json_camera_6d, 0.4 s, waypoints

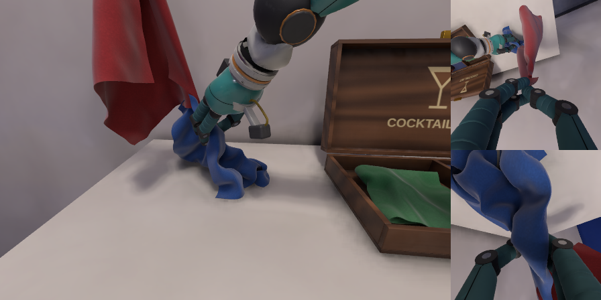R -29 -29 399, -40 48 78, -80 23 -55, 0, tips 0 -3 145, 12 2 147, -12 4 147. L -131 -333 210, 24 68 69, -85 -19 48, 0, tips 0 2 144, 12 -3 148, -12 2 144. Base. Head 6 22. Camera 214, 0 -93 -37
{"right": {"position": [-0.029, -0.029, 0.399], "rotation": [0.443, 0.846, -0.297, -0.802, 0.226, -0.553], "gripper": 0.000, "thumb": [0.000, -0.003, 0.145], "index": [0.012, 0.002, 0.147], "middle": [-0.012, 0.004, 0.147]}, "left": {"position": [-0.131, -0.333, 0.210], "rotation": [-0.463, 0.709, -0.532, -0.854, -0.194, 0.483], "gripper": 0.000, "thumb": [0.000, 0.002, 0.144], "index": [0.012, -0.003, 0.148], "middle": [-0.012, 0.002, 0.144]}, "base": [0.000, 0.000, 0.000], "head": [0.101, 0.381]}

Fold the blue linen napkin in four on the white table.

{"right": {"position": [-0.026, -0.022, 0.402], "rotation": [0.444, 0.841, -0.310, -0.806, 0.223, -0.549], "gripper": 0.000, "thumb": [0.000, 0.021, 0.130], "index": [0.012, -0.019, 0.136], "middle": [-0.012, -0.016, 0.136]}, "left": {"position": [-0.132, -0.343, 0.205], "rotation": [-0.461, 0.711, -0.531, -0.854, -0.194, 0.482], "gripper": 0.000, "thumb": [0.000, -0.017, 0.131], "index": [0.012, 0.018, 0.136], "middle": [-0.012, 0.016, 0.136]}, "base": [0.000, 0.000, 0.000], "head": [0.101, 0.381]}
